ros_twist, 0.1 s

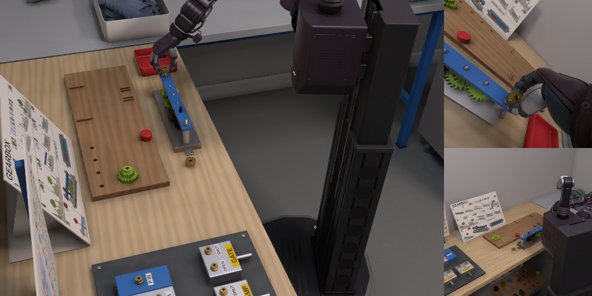R 496 -210 112, 0 0 -100, 96 29 0, 23, tips 13 20 105, 20 55 106, 5 56 105, -8 34 51, -17 33 46. Base. Camera 362 1374 1131, -3 -76 -65, -100 1 3

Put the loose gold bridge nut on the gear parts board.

twist: {linear: {x: 0.004, y: 0.007, z: 0.054}, angular: {x: 0.00, y: 0.00, z: 0.00}}
gripper: {position: 0.008}
thumb: {thumb_x: -0.009, thumb_y: 0.004, thumb_z: -0.005}
index: {index_x: 0.000, index_y: 0.000, index_z: 0.000}
middle: {middle_x: 0.000, middle_y: 0.000, middle_z: 0.000}
ring: {ring_x: 0.000, ring_y: 0.000, ring_z: 0.000}
little: {little_x: 0.000, little_y: 0.000, little_z: 0.000}
cmd_vel: {linear: {x: 0.000, y: 0.000}, angular: {z: 0.00}}
